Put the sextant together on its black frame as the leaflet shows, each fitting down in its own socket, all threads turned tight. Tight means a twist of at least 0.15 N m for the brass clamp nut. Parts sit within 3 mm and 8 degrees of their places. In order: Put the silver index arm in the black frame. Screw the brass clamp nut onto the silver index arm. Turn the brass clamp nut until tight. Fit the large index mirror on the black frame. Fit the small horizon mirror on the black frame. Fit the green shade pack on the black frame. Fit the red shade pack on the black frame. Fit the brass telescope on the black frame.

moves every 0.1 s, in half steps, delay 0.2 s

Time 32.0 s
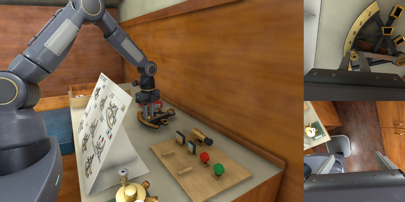C520 R482507241500600500518500402110e404455239 L492590435500600500582500557024e446476405

L500498500500616500500
L500498500500620500500
L500498500498618499500
L500498500498618499500
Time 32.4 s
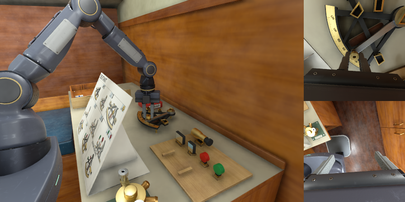C520 R483507241500600500518500402110e405455239 L492590435500600500597500474024e442477410

L500498500501620498500
L500498500501616498500
L500498500500618500500
L500498500500620500500e478516529
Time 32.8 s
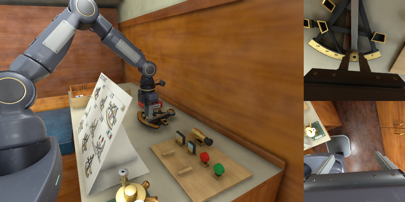C520 R483507241500600500518500402110e404455239 L492590435499600500543500410024e438478416

L500498500498618499500
L500498500498618499500
L500498500499618497500
L500498500499620497500
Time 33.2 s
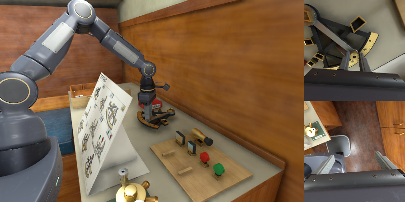C520 R482507241500600500518500402110e404455239 L492590436499600500451500413024e433482423

L500498500500616500500
L500498500500618500500
L500498500500618500500
L500498500500618500500
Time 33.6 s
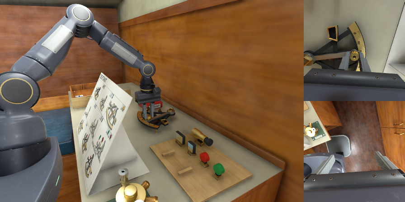C520 R482507241500600500518500402110e404455239 L492590436499600500402499481024e429485427

L500498500500618500500
L498498499498618499500e484522524
L498498499498616499500
L498498499499594497500
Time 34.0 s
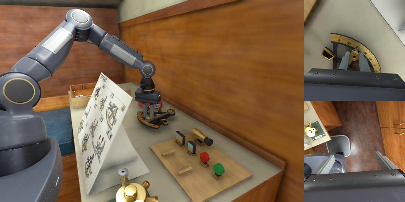C520 R482507241500600500518500402110e404455239 L492590436499600500416499553024e427487430

L498498499501548498500
hold
hold
L498498499500500500510
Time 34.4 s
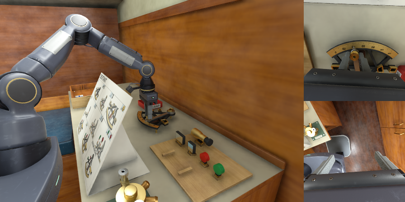C520 R482507241500600500518500402110e404455239 L492590436500600500464500593024e425491433

L498498499500500500509
hold
hold
L498498499500492500500
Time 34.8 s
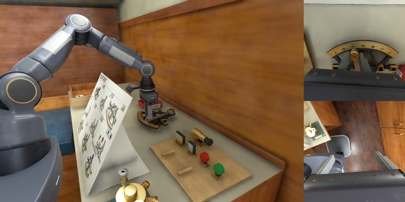C520 R482507241500600500518500402110e404455239 L492590436500600500464500593034e425491433

L499498497500452500500
L499498497500408500500
L499498497500388500500
L498498499500380500500
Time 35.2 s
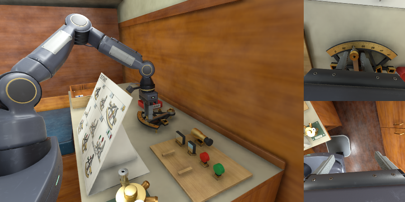C520 R482507241500600500518500402110e404455239 L492590436500600500444500583033e426489432

L500498500500380500500e514486483
L498498499500382500500
L498498499500382500500
L498498499500380500500
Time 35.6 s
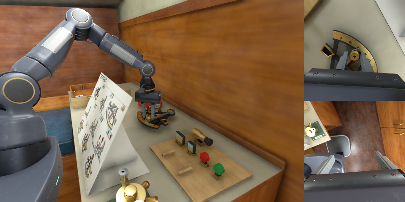C520 R482507241500600500518500402110e404455239 L492590436500600499401500511033e429485428

L498498499500382500500
L498498499499384502500
L499498497499382502500
L499498497502380501500
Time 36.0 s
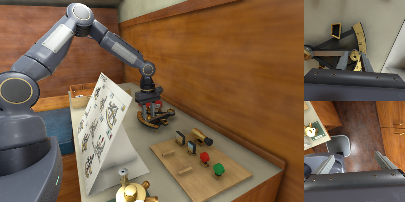C520 R482507241500600500518500402110e404455239 L492590436500600500420500440033e431482424

L498498499502382501500e514490482
L498498499500382500500
L497500501500384500500
L498498499500382500500
